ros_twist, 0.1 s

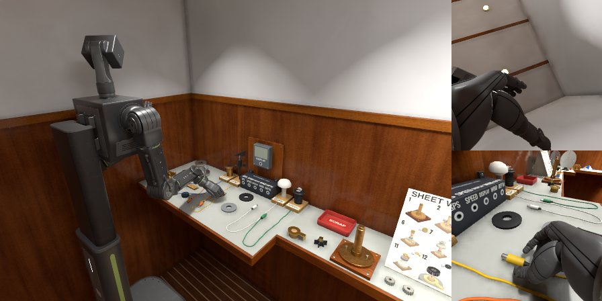R 486 -208 23, 57 -7 -82, -10 -99 1, 14, tips 12 21 104, 13 58 105, 5 36 62, -8 34 56, -18 33 50. L 354 202 487, 52 50 69, 6 79 -61, 81, tips 13 10 103, 18 -89 104, 3 -90 105, -11 -90 102, -24 -88 86. Base. Camera -415 -1002 731, 72 60 -35, 63 -78 -3

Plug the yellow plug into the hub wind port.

right_twist: {linear: {x: 0.005, y: -0.006, z: -0.027}, angular: {x: 0.00, y: 0.00, z: 0.00}}
right_gripper: {position: 0.014}
right_thumb: {thumb_x: 0.000, thumb_y: 0.000, thumb_z: 0.000}
right_index: {index_x: 0.000, index_y: 0.000, index_z: 0.000}
right_middle: {middle_x: 0.000, middle_y: 0.000, middle_z: 0.000}
right_ring: {ring_x: 0.000, ring_y: 0.000, ring_z: 0.000}
right_little: {little_x: 0.000, little_y: 0.000, little_z: 0.000}
left_twist: {linear: {x: -0.005, y: 0.000, z: 0.001}, angular: {x: 0.00, y: 0.00, z: 0.00}}
left_gripper: {position: 0.081}
left_thumb: {thumb_x: 0.000, thumb_y: 0.000, thumb_z: 0.000}
left_index: {index_x: 0.000, index_y: 0.000, index_z: 0.000}
left_middle: {middle_x: 0.000, middle_y: 0.000, middle_z: 0.000}
left_ring: {ring_x: 0.000, ring_y: 0.000, ring_z: 0.000}
left_little: {little_x: 0.000, little_y: 0.000, little_z: 0.000}
cmd_vel: {linear: {x: 0.000, y: 0.000}, angular: {z: 0.00}}
